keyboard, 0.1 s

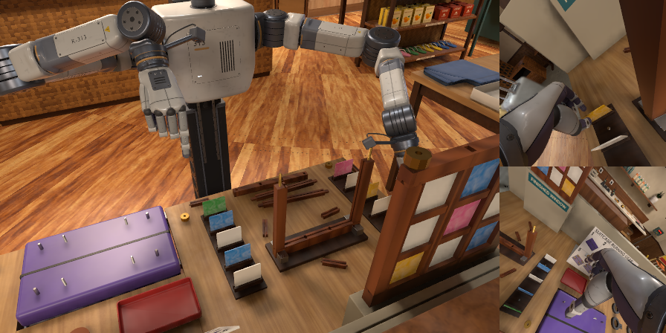R -155 372 597, 0 100 0, 39 0 -92, 72, tips 15 -12 123, 15 105 124, 6 43 74, -10 40 66, -22 39 60. L 386 632 654, 0 100 0, -38 0 92, 6, tips 15 -31 125, 15 -61 125, 6 -44 75, -10 -41 66, -21 -39 59. Base. Camera 719, -2 60 80, 100 3 0

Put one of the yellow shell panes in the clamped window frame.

R> x1 L> f4 x5 thumb 0 -7 0 index 0 4 1
